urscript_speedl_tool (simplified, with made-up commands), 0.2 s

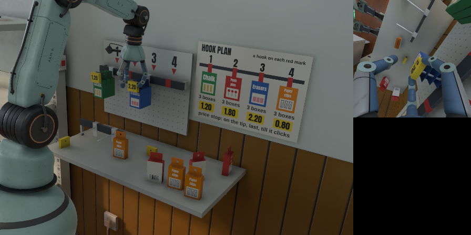R -157 334 1310, -7 100 7, 55 -2 84, 57, tips 0 -43 146, 28 16 149, -30 16 149. Base. Camera 626, 2 34 94, 100 -6 0

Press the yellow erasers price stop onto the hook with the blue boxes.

speedl(in_tool([-0.002, -0.014, -0.053, 0.00, 0.00, 0.00]), a=5)
rq_move(149)
set_thumb([0.000, -0.010, 0.000])
set_index([0.036, 0.011, 0.005])
set_middle([-0.031, 0.011, 0.005])
set_base([0.000, 0.000, 0.00])
